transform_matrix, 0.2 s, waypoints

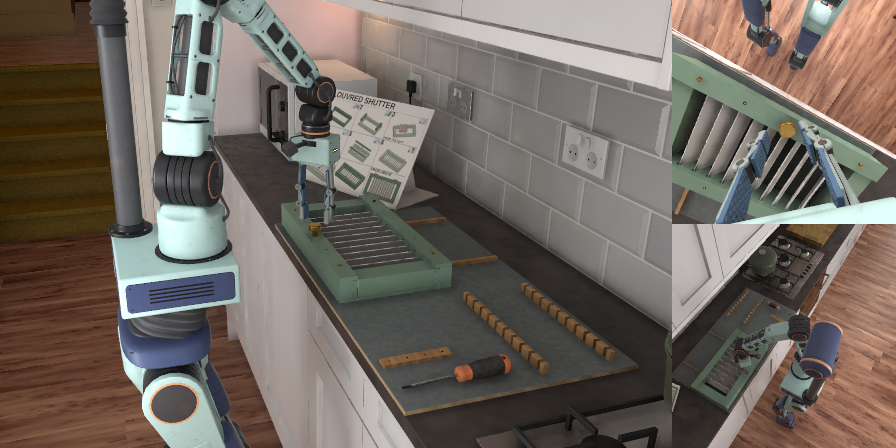R 333 164 128, 0 0 -100, -69 72 0, 50. Base. Camera -135 -1335 712, 30 88 -36, 95 -32 1
matrix: -0.720 -0.694 0.001 0.333 -0.694 0.720 0.001 0.164 -0.002 0.000 -1.000 0.128; gripper: 0.050
base: 0.000 0.000 0.000

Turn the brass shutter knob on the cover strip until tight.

matrix: -0.719 -0.696 -0.002 0.332 -0.696 0.719 -0.001 0.164 0.002 0.000 -1.000 0.130
